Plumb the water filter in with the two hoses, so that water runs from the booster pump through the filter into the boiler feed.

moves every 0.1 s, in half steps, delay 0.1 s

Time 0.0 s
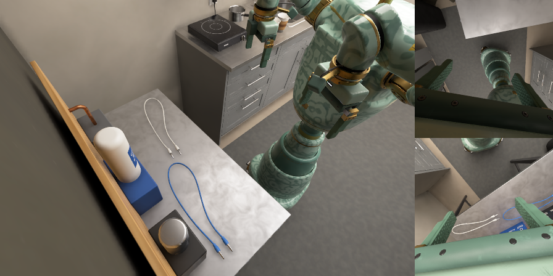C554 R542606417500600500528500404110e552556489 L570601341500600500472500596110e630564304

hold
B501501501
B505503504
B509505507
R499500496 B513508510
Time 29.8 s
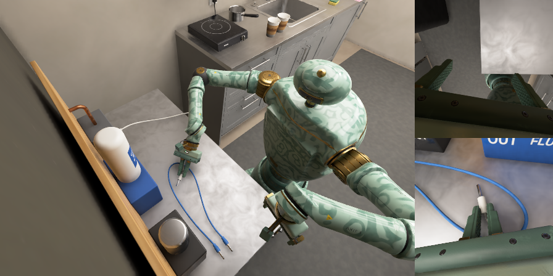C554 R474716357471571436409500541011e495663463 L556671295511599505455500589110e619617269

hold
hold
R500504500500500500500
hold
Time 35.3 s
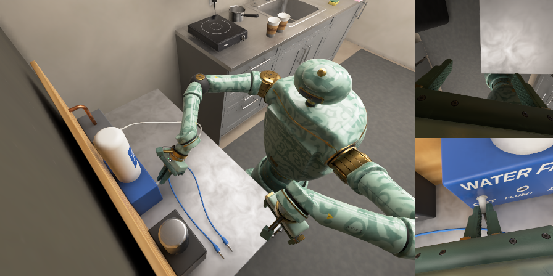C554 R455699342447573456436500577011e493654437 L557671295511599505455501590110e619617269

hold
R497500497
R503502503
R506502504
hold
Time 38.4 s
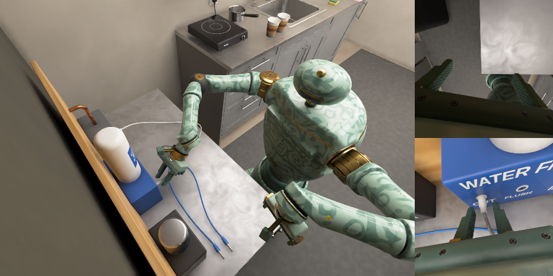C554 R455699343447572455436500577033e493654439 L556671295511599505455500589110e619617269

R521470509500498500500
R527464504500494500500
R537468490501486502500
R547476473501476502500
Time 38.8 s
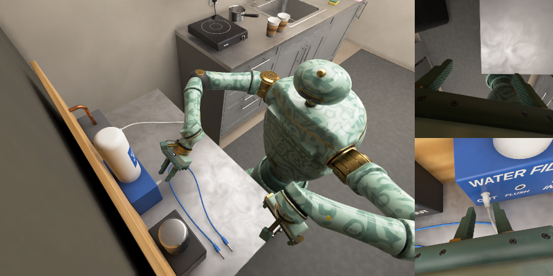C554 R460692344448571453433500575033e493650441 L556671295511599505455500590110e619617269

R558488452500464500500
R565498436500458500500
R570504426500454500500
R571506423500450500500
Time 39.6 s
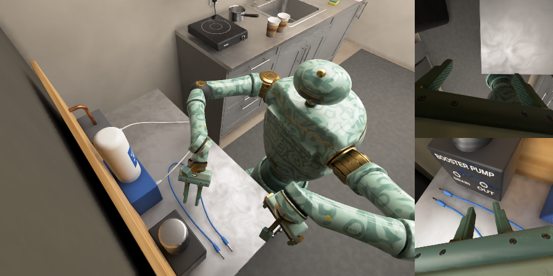C554 R489692315487572431402500518033e495654427 L556671295511599505455501590110e619616269

R563520435497458499500
R554526445497462499500
R544532457500468500500
R536536467500476500500
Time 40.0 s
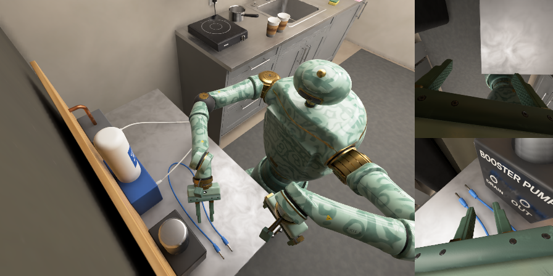C554 R501697302509571430401500487033e499659414 L556671295511599505455501590110e619616269

R529532474498482501500
R519526482498488501500
R509514490500494500500
hold
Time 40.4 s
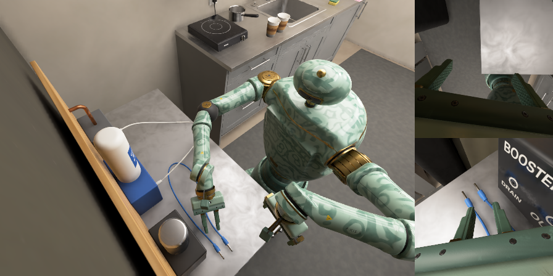C554 R507704296517571432403500475033e503665407 L556671295511599505455500590110e619616269

hold
R501498502
R502500499
R503508490
R505516479
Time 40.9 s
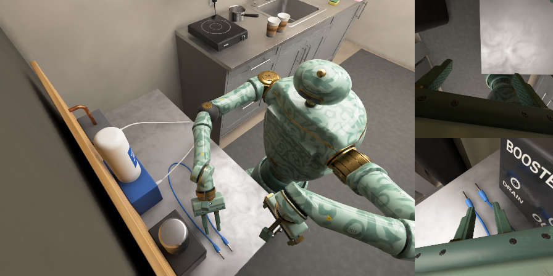C554 R507704296518571432403500475033e503665406 L556671295511599505455500589110e619617269

R507524469500498500500
R508530465
R507532467
R505528474498500501500
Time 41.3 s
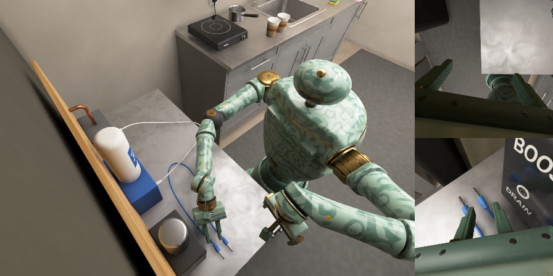C554 R508710289519571432404500474033e508668399 L556671295511599505455500590110e619617269

R505524485
R502520493
R500514496
R501508497
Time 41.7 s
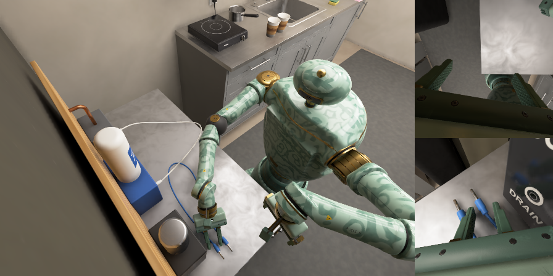C554 R509716286519571432404500473033e512671394 L556671295511599505455500590110e619617269

hold
hold
R502502499500500500468
hold
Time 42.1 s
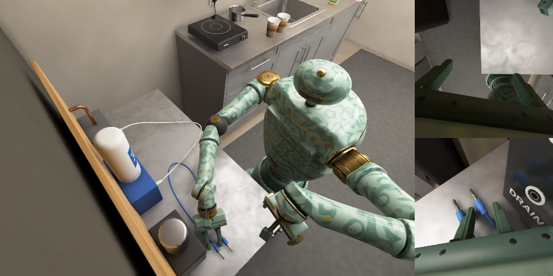C554 R509716285519571432404500473028e512672394 L556671295511599505455500590110e619617269

R498502501
hold
hold
hold
hold
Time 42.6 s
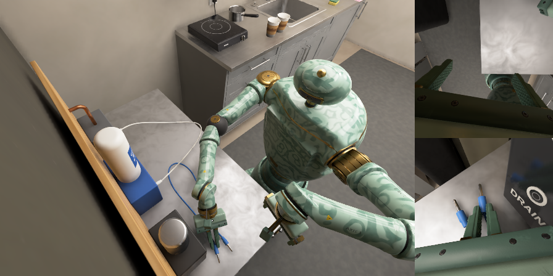C554 R509716285519570431404500473011e512672394 L556671295511599505455500589110e619617269

R498492501
R499478503
R497460508500502500500
R492448514500504500500
R487436522500506500500
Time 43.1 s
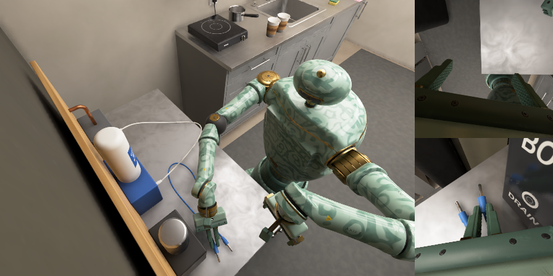C554 R509712286518571432403500474011e511669395 L556671295511599505455500590110e619617269

R482430531500510500500
R475434542500514500500
R469444553502518499500
R459460565501520497500
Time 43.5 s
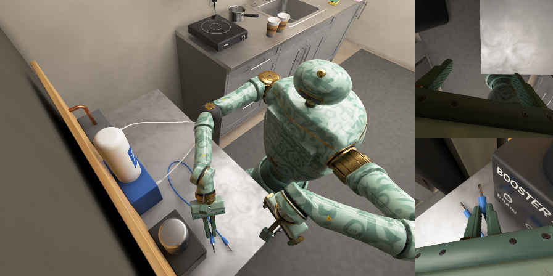C554 R504697292512571430402499482011e504661403 L556671295511599505455500590110e619617269

R450476575499524498500
R443490584500528500500
R441496591500530500500
R439498592502532499500
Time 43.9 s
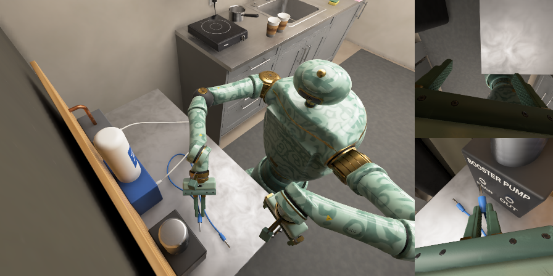C554 R493691308499570429400500501011e496656420 L556671295511599505455500589110e619617269

R439500592502532499500
R439500592502530499500
R437500593500530500500
R438500595500532500500e501488575
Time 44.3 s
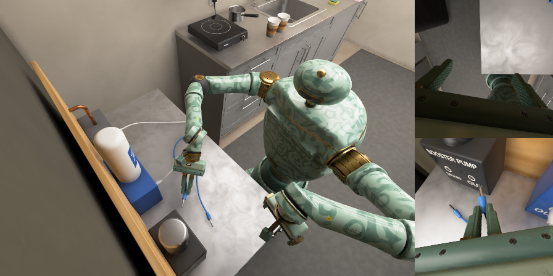C554 R480691329483570431403500525011e493654439 L556671295511599505455500589110e619617269

R438498595502532499500
R440498594502532499500
R440498594500530500500
R440500594501530502500
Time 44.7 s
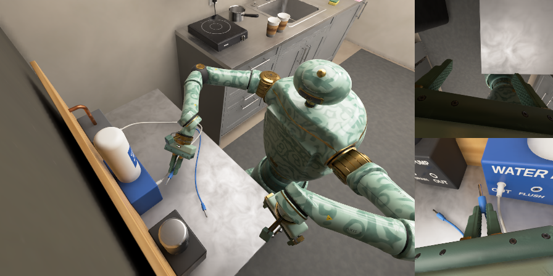C554 R466691350467570437412501547011e494652456 L556671295511599505455500589110e619617269

R442502589503530501500
R450508582502528499500
R455516573500524500500
R462524562500520500500
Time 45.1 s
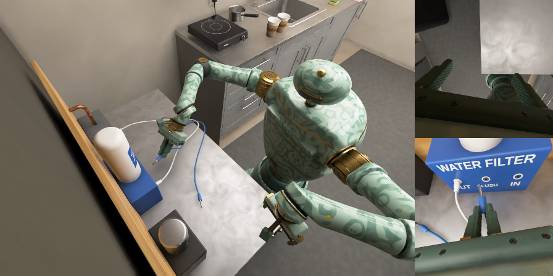C554 R453691369454570446425500566011e497653469 L556671295511599505455500589110e619617269

R468528551500518500500e509506524
R475526540500514500500
R481520529500510500500
R492512518
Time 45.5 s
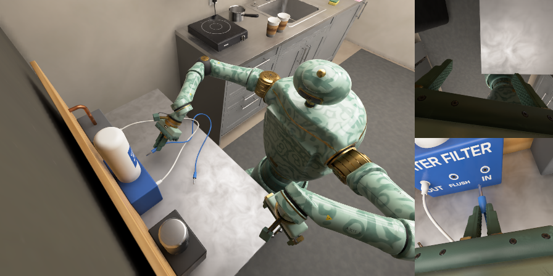C554 R446697381447570453434501575011e499656475 L556671295511599505455500589110e619617269

hold
hold
hold
hold
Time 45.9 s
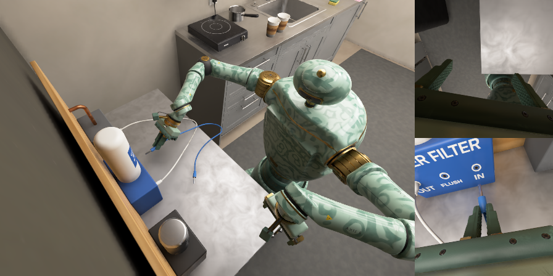C554 R444699383446570454436500577011e500656476 L556671295511599505455500590110e619617269

R500498500
hold
hold
R493500494
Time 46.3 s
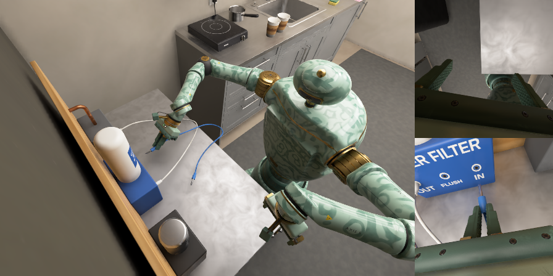C554 R444699383446570454436500577011e500656476 L556671295511599505455500590110e619617269

R484500487
R479500480501502502500
R477498479
R478498481
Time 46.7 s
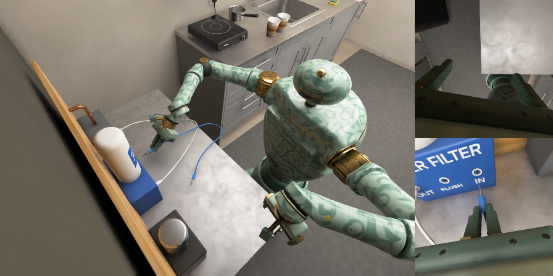C554 R441699380446570455436500577011e498657473 L556671295511599505455500590110e619617269

R481498484
R484498487
R487496488
R491496493
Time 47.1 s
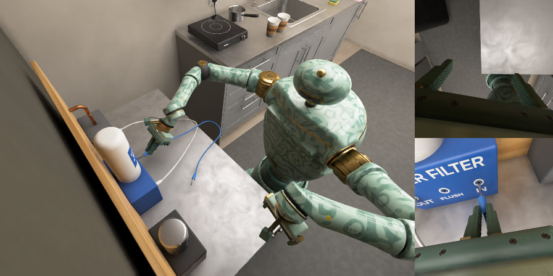C554 R437699376445570455436500577011e496657467 L556671295511599505455500590110e619617269

R496498495
R497498497
hold
hold
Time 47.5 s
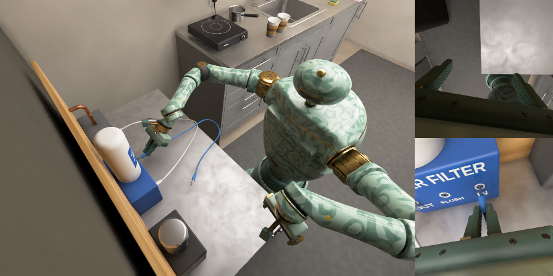C554 R435699375445570455436500577011e496657466 L556671295511599505455500590110e619617269

hold
R500498500
R497498497
R493498494
R493498492
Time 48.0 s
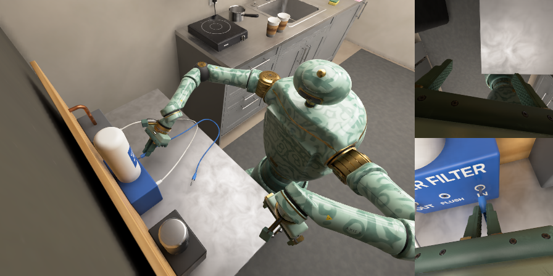C554 R435699375445570455436500577011e496657465 L556671295511599505455500589110e619617269

R491498493
R490498491
R487498490
R490498491
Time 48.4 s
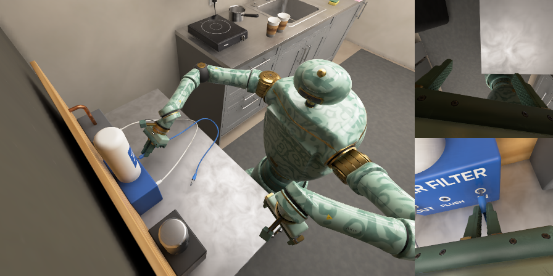C554 R433699373445571455436500577011e495657463 L556671295511599505455500590110e619617269

R487498490
R484500487
R482500486
R481500484
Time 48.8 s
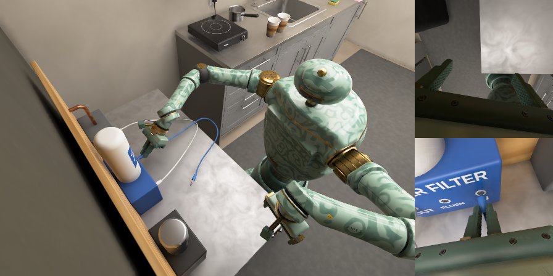C554 R432699373446571455436500577011e495657461 L557671295511599505455501590110e619617269

R478498483
R482498486
R487498488
hold
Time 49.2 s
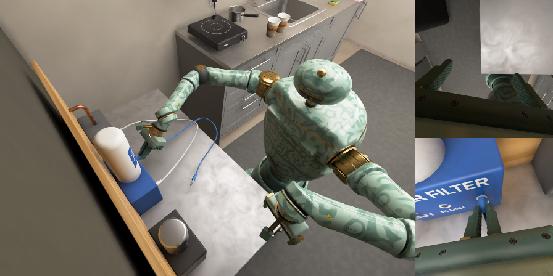C554 R430699371446571456436500577011e494657459 L556671295511599505455500590110e619617269

hold
R496498495 L497502497
R503498503
R505498502
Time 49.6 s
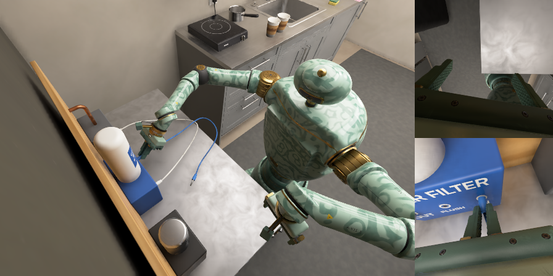C554 R430699371446571456437500577011e494657459 L556671295511599505455500589110e619617269

hold
R504498500
hold
R505498502500500500523
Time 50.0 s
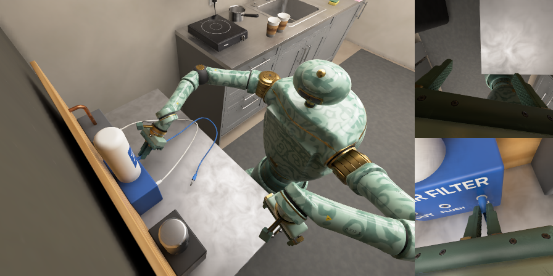C554 R431699371445570455437500577011e494657460 L556671294511599505455500589110e619617269

R505498502
hold
hold
hold
hold
